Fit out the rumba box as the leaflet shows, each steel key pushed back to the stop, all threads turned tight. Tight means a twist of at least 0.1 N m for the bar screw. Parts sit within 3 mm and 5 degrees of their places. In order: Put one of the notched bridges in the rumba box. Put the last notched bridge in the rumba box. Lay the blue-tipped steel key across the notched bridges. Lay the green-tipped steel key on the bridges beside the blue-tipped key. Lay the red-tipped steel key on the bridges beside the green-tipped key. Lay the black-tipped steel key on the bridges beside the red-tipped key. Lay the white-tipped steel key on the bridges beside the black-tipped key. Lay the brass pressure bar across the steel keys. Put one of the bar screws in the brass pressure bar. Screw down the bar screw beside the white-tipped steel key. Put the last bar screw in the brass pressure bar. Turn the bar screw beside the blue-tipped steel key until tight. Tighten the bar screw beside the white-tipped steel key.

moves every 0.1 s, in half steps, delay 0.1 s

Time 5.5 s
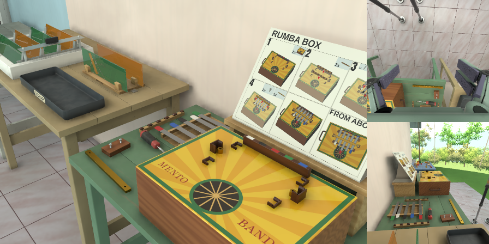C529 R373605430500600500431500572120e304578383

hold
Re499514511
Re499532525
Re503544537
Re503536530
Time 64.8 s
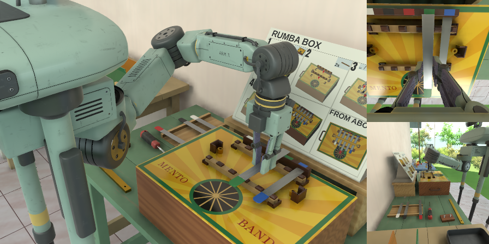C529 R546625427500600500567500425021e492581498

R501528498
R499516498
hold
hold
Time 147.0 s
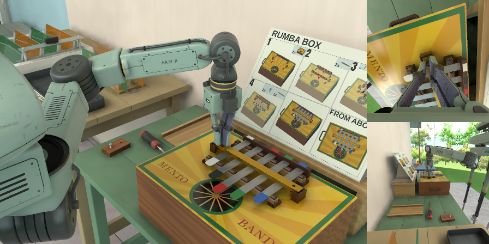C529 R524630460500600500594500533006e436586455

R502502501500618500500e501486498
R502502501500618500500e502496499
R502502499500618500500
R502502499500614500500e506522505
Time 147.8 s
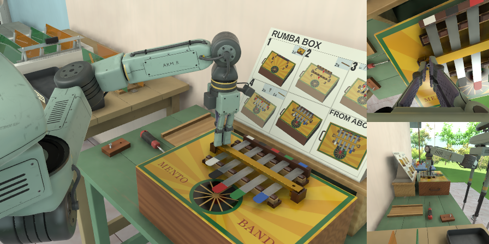C529 R525630461500600500530500405006e437591456

hold
hold
R499500498500468500510
R499500498500432500509e495486497
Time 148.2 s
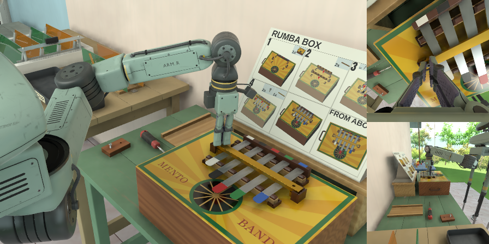C529 R525630461500600500522500402006e437591456

R499500498500404500500
R499500498500388500500e496476495
R499502498500382500500
R500500500500382500500e494474494
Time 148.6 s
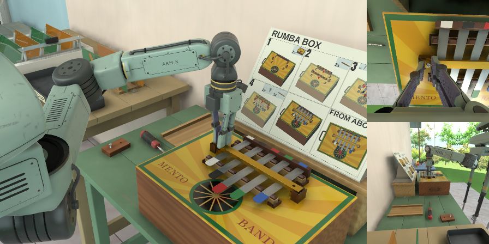C529 R525631460500600500576500435015e436588455

R499500498500380500500
R500498500500380500500e496472493
R499500498500384500500
R500500500500380500500e497470490
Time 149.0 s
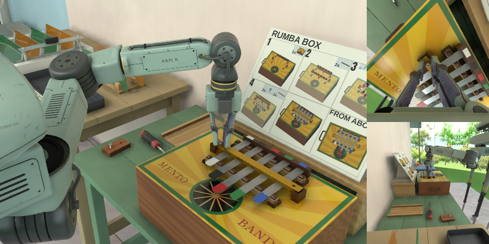C529 R525631460500600500599500515015e435583454

R500500500500382500500
R502500499500380500500e499468490
R502500499500380500500
R500500500500380500500e499494498
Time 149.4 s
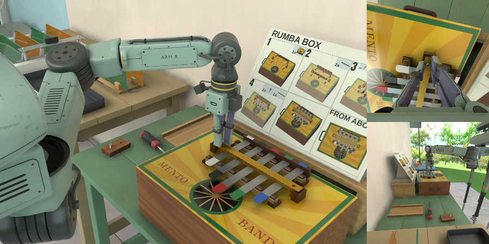C529 R525631460500600500552500585015e435577452

R502500499500384500500
R502500499500382500500e501510504
R502500499500380500500
R500502500499380498500
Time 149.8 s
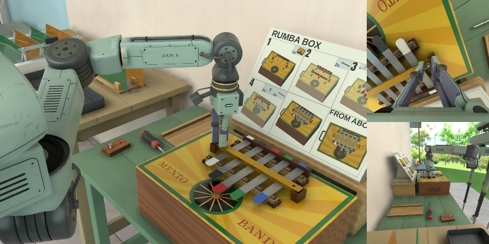C529 R525630460499600501469499595015e436576452

R501500502500378500500e500502500
R501500502500380500500
R501500502500382500500e501506502
R500498500500384500500
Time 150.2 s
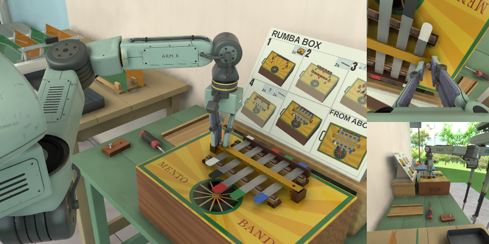C529 R525631460500600500407500536015e436576452

R500500500500382500500
R501500502500378500500e501504502
R499502502500382500500
R498502501500384500500
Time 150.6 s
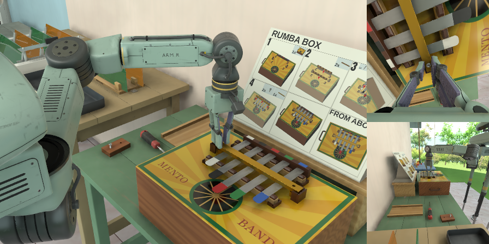C529 R525630460500600500412500452015e436575452

R498500501500398500500e495474489
R500500500500420500500
R500498500500452500500
hold
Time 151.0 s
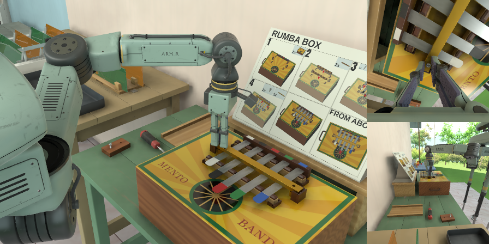C529 R525631461500600500468500405015e435572450

R500500500
R500500500500500500500
hold
hold
R500500500500532500485
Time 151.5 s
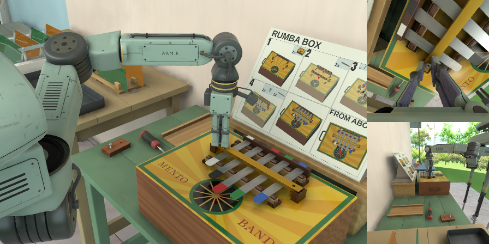C529 R525631461500600500475500403015e435571450

R502500499500568500500e500516506
R502502499500594500500
R502500499500610500500e501528510
R502500499500616500500
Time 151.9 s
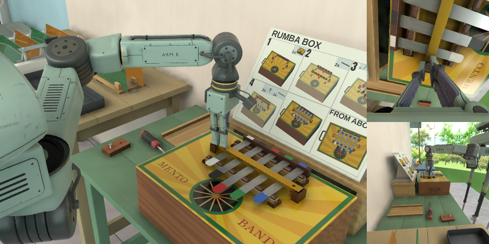C529 R525631460500600500437500422008e436575451

R502500499499618498500e501530510
R502500499499620498500
R502500499500618500500e502526508
R501500498500616500500
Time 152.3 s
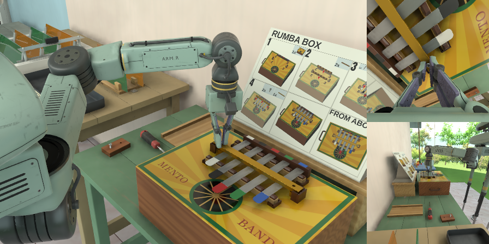C529 R525631460500600500400500497007e436581454

R499502498500618500500e502522506
R499502498499620498500
R499502498500620500500e504522505
R500502500500618500500e498496499
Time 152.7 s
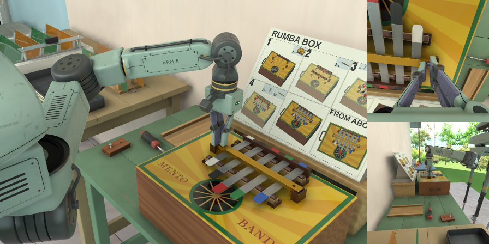C529 R525631460500600500433500574007e436587455

R500502500500618500500e497488497
R500502500500618500500
R500502500500618500500e501516504
R500502500500618500500e498492499
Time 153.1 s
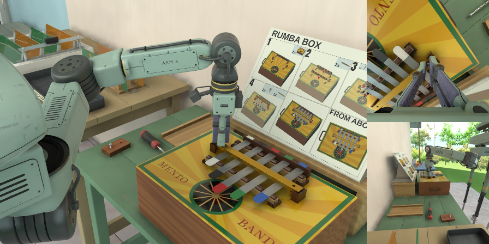C529 R525631460500600500513500599007e436587455

R500502500500618500500e499490498
R500502500500618500500
R500502500500618500500e501510502
R501502502500620500500e497488497
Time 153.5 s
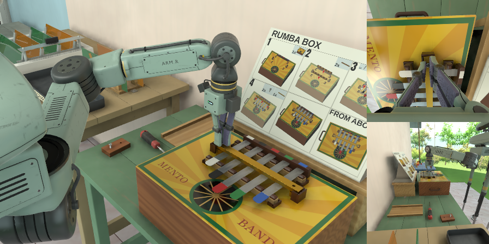C529 R525631460500600500584500555007e436588455

R501502502500616500500e498494499
R501502502500618500500
R501502502500618500500e500500500
R501502502500620500500e501488498
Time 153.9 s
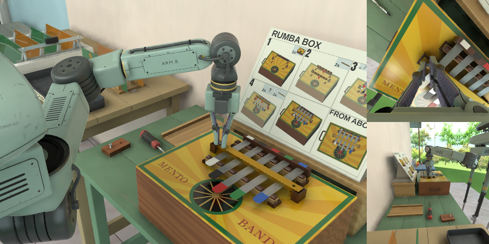C529 R525631460500600500596500471007e436588455

R502502501500616500500e500500500
R502502501500604500500
R502502499500582500500e503514503
R500502500500548500500
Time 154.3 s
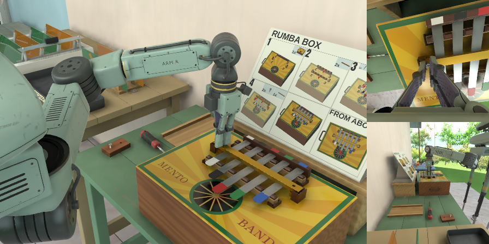C529 R525631460500600500544500410007e437588455

hold
hold
hold
R500500500500468500510
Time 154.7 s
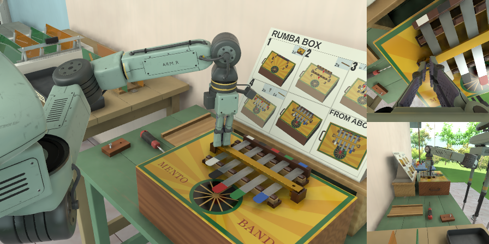C529 R525631461500600500523500403007e437589456

R500500500500432500508e497488497
R500500500500406500500
R500500500500392500500e496478495
R499500498500382500500
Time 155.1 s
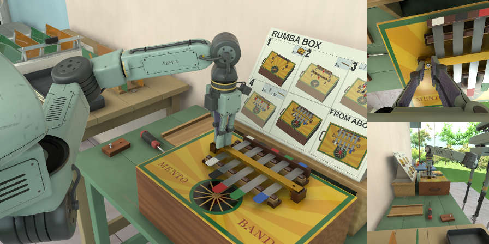C529 R525631460500600500561500421015e436587455

R499500498500380500500e496472493
R499500498500382500500
R500500500500382500500e495472491
R500500500500382500500
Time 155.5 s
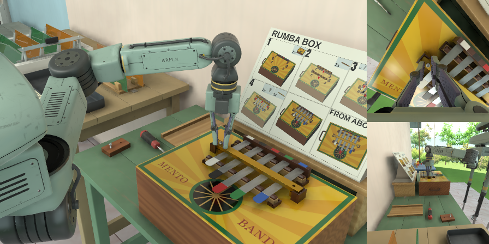C529 R525631460500600500600500495015e436582454

R500500500500380500500e499468490
R500500500500382500500
R499500498500382500500e498496499
R502500499500384500500
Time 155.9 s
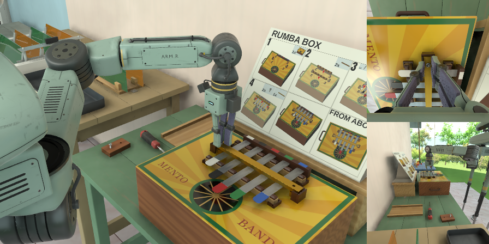C529 R525631460500600500568500573015e435576452

R502500499500382500500e500500500
R502500499500382500500e500500500
R502500499500382500500
R502500501500382500500e501504502
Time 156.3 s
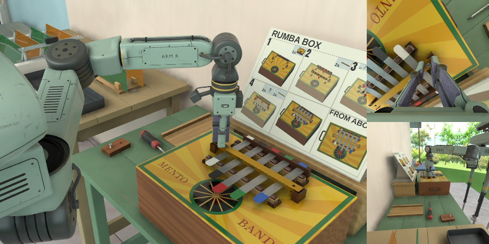C529 R525631460500600500488500599015e435576452

R501500502500382500500
R501502502500380500500e500502500
R501500502500380500500e500502500
R500500500500382500500
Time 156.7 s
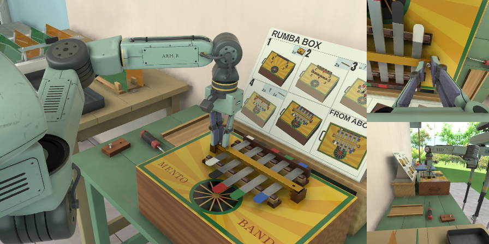C529 R525631460500600500417500556015e436576452

R500500500500382500500e501504502
R500500500500380500500
R501502502500380500500
R499502502500382500500e498502501
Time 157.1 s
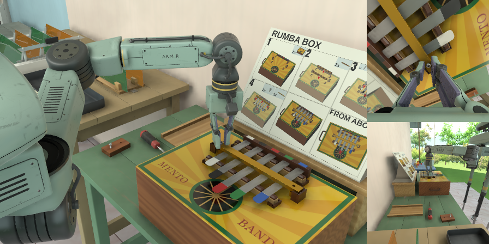C529 R525631460500600500404500473015e436576452

R498502501500386500500
R498500501500396500500
R500502500500418500500
R500502500500452500500
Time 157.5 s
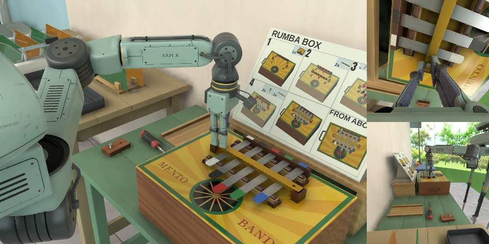C529 R525631461500600500455500411015e435574451

R500502500500484500500
hold
hold
R500500500
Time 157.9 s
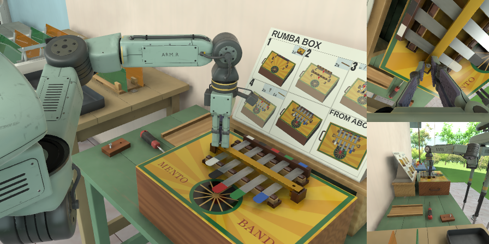C529 R525631461500600500475500403015e435573451

R500498500
hold
R500498500
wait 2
R500500500500532500485e501504502
R500500500500566500500
R500500500500592500500e500524508
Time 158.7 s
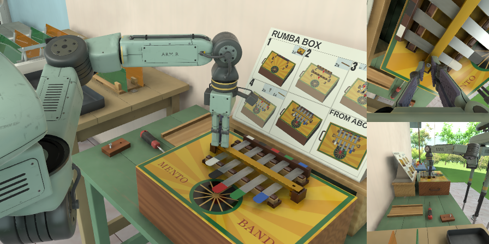C529 R525631461500600500466500406015e435574451

R499500498500608500500
R502500499500618500500e503528510
R501500498500620500500
R501500498500620500500e502526508
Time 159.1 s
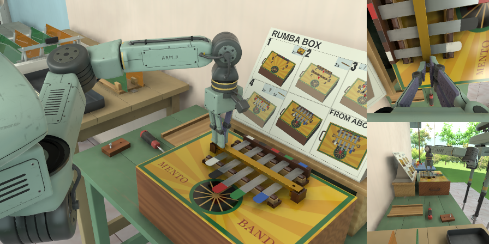C529 R525631460500600500411500454008e436579453

R499500498500618500500
R499500498500620500500e504526507
R499500498500616500500e504520505
R499500498500618500500
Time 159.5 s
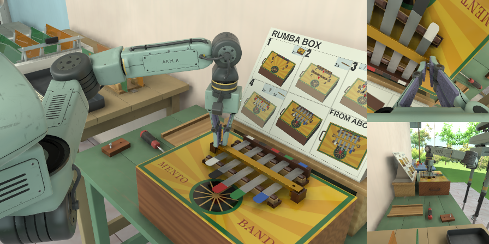C529 R525631460500600501408500539007e436585455

R499500498500620500500e500500500
R498500499500618500500e495488497
R498500501500618500500e500500500
R498500501500620500500e505510503
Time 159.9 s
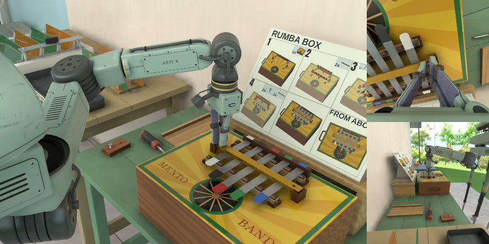C529 R525631460500600500470500595006e436586455

R498500501500618500500e499492498
R498500501500618500500e498494499
R498500501500618500500e501508502
R500500500500618500500e502504501
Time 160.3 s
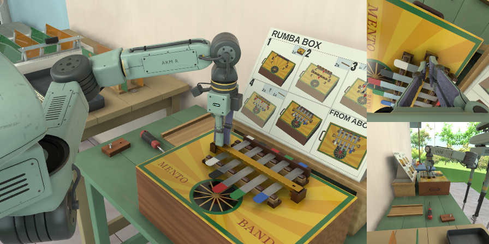C529 R525631460500600500554500584006e436586455

R501500502500620500500e499492498
R501500502500620500500e502498499
R501500502500620500500
R501500502500618500500e500498500
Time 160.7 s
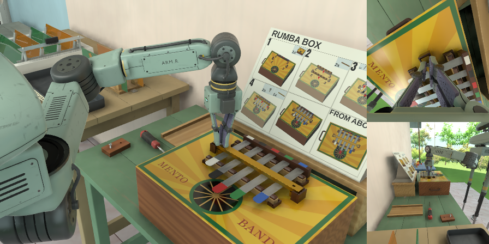C529 R525631460500600500599500513006e436587455

R501500502500618500500e497486497
R502500501499620498500e500500500
R502500501500616500500
R502500499500600500500e501518504
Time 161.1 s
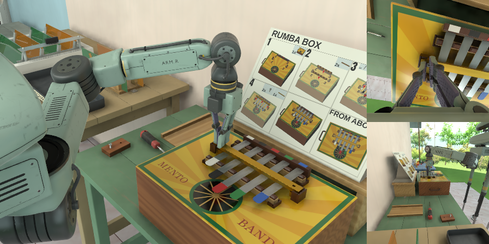C529 R525631460500600500574500432006e436587455

R502500499500584500500
R502500499500550500500
R502500499500518500500
hold
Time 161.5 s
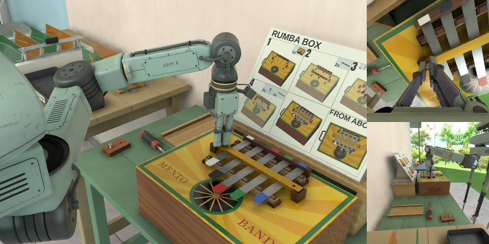C529 R525631461500600500524501403006e437590456

hold
R500500500500470500510e499490498
R500498500500440500509
R499498498500414500500e497484497
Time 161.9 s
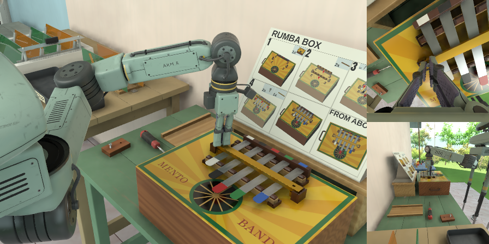C529 R525631461499600500529501404007e437590456

R499500498500398500500e494480495
R499500498500392500500
R500500500500390500500e496478495
R500500500500390500500
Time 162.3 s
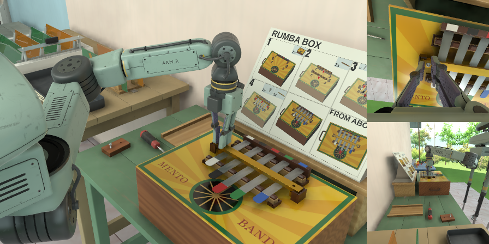C529 R525631460500600500584501445015e436586455

R499500498500394500500e494476494
R499500498500392500500
R500500500500390500500e495472491
R500500500500390500500
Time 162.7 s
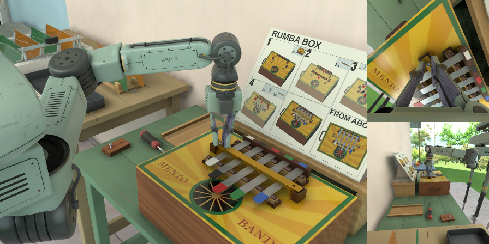C529 R525631460500600500598500521015e436581454

R500500500500390500500e497472490
R502500499500392500500
R501500498500394500500e498496499
R502500499500408500500
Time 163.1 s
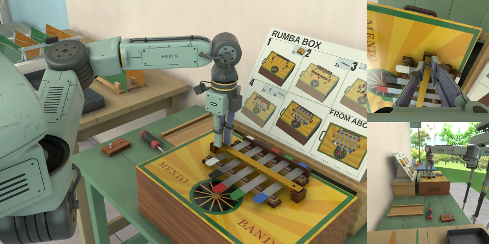C529 R525631460500600500553500585015e435576452

R500500500500426500500
R500500500500456500500
hold
hold
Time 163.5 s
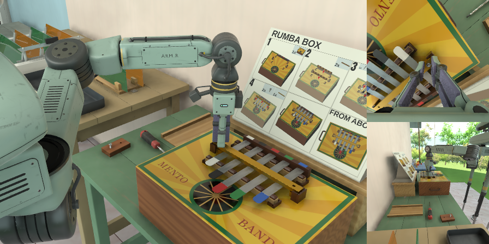C529 R525631460500600500502500600015e435575452

hold
R500500500500528500485
R500500500500560500500
R501500502500586500500e500520506
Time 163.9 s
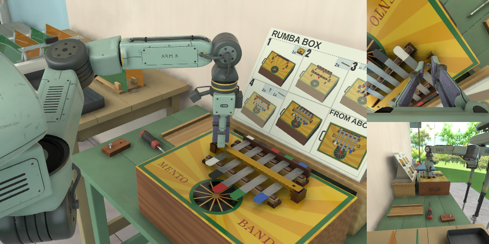C529 R525631460500600500509500600014e435576452

R500500500500598500500
R498500501500604500500e500522506
R498500501500610500500
R500500500500610500500e500524506
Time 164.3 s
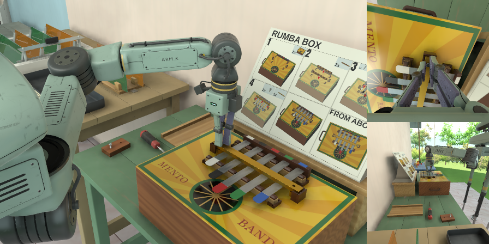C529 R525631460500600500570500572008e435581454

R500500500500608500500
R500500500500608500500e502522506
R501500502500608500500e499518504
R501500502500608500500e501508502
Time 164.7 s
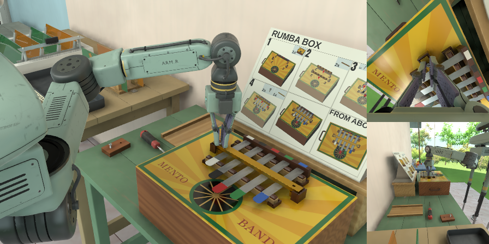C529 R525631460500600501600500499007e436587455

R501500502500608500500e499490498
R501500502500606500500e499492498
R500500500500606500500
R502500499500592500500e505514503
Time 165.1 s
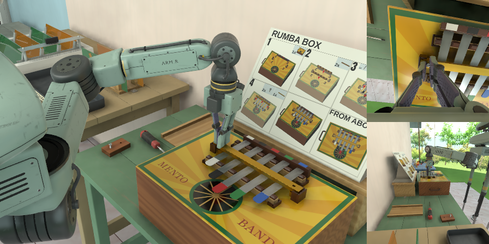C529 R525631460500600500570500428007e436586455

R502500499500574500500
R500500500500542500500
hold
hold
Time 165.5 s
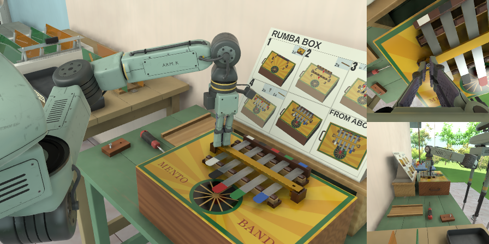C529 R525631461500600500524500403007e437589456

hold
R500500500500500500510
R500500500500500500509
hold
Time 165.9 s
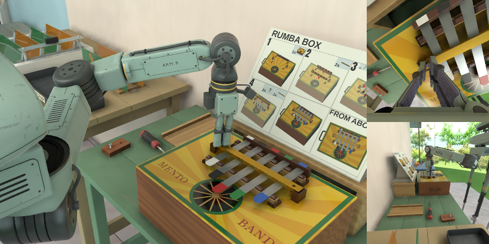C529 R525631461500600500523500403008e437589456

hold
hold
hold
R500488500
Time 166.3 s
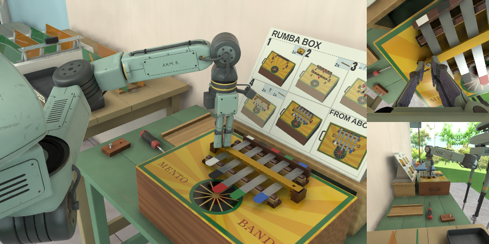C529 R525631461500600500523500403016e437589456

R500468500
R491450505500490500500e498470494
R479440515500476500500e487462491
R466448525500460500500e474470491
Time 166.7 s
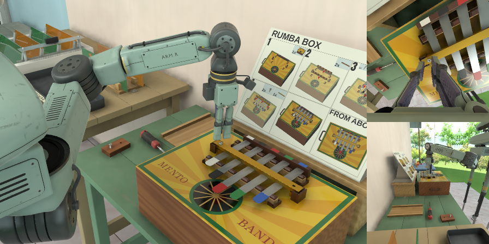C529 R524623461500600500528500404016e437586455

R455464532500448500500e464476490
R454482533500440500500e457482490
R457492530500436500500e462484491
R460498527500434500500e466488491
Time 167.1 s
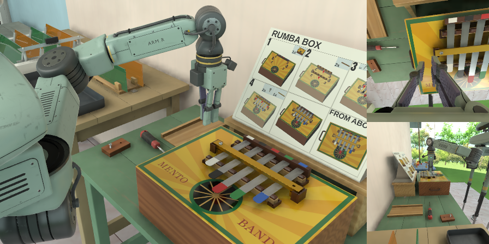C529 R515617468500600500562500422016e430581453

R462502526500436500500e468490491
R462506526498436501500e468492491
R460506527498436501500e468492491
R462506526500436500500e470492490
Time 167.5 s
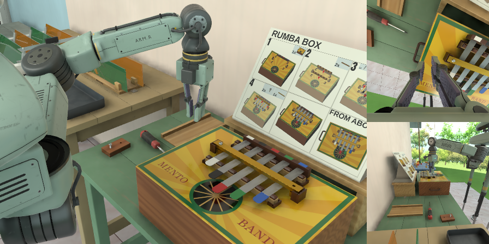C529 R506617473500600500591500459016e422579451

R464508526501436502500e472492490
R464510526501436502500e472492490
R462512526500436500500e472494490
R464512526500438500500e471494488
